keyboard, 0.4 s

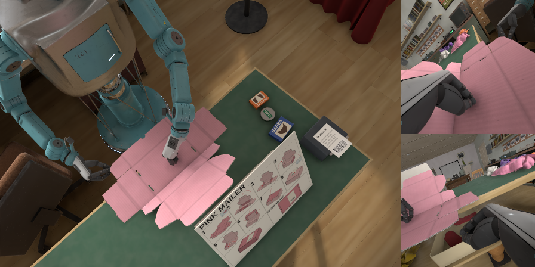R -480 1179 333, 87 46 19, 19 4 -98, 0, tips 13 43 122, 22 50 126, 4 51 126. L -204 1133 363, -2 100 -6, 42 6 91, 0, tips 11 -47 121, 20 -45 123, 3 -49 124. Base. Camera 1949, -8 92 37, 100 9 0

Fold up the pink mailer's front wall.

R> d41 f7 w28 i12 q1 l12 L> thumb -3 19 9 index 2 -12 7 middle -1 -6 3
